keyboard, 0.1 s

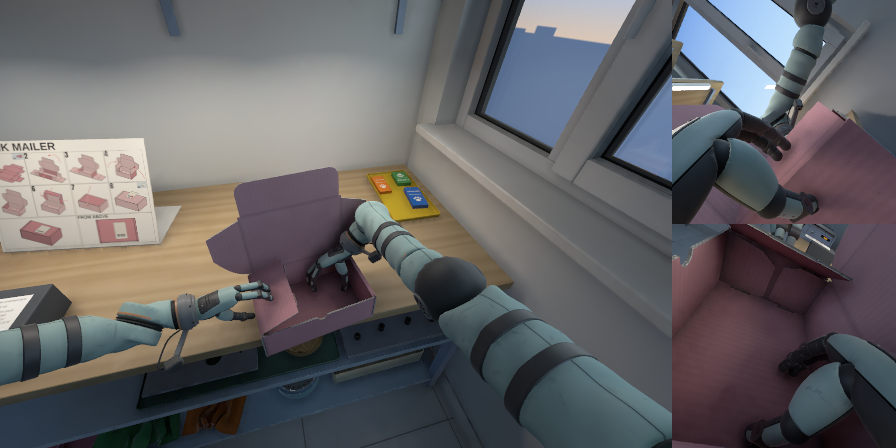R -8 564 425, -1 95 -30, -100 -2 -1, 61, tips 15 4 104, 18 75 105, 5 79 103. L -151 496 323, 64 70 33, -64 71 -29, 48, tips 13 -9 105, 18 -71 105, 3 -69 105. Base. Head -7 33. Camera 1380, 1 64 77, 100 -2 0

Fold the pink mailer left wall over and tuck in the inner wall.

R> x2 L> d2 f1 w1 k2 e1 j4 middle 0 -1 0
